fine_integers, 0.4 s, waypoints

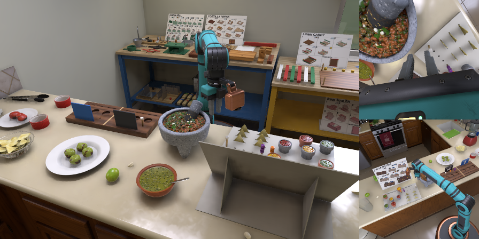R 539 438 185, 1 1 -100, -97 26 -1, 25. Base. Camera 1301 983 738, -60 -59 -54, -68 73 -5
53943,43818,18475,-19042,24828,42,2496,0,0,0

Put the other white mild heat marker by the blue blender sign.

52011,49215,8972,-19655,24445,96,2496,-4,-6,0
